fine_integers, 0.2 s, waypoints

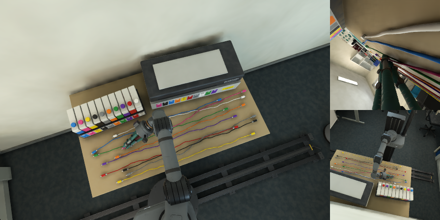R 515 157 21, -27 86 -44, 14 -41 -90, 16. Base. Camera 316 -45 1303, 26 -8 -96, -32 -95 -1
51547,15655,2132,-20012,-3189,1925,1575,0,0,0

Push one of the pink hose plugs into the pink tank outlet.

51547,15655,6132,-20123,-2048,1214,0,-1,-57,-1
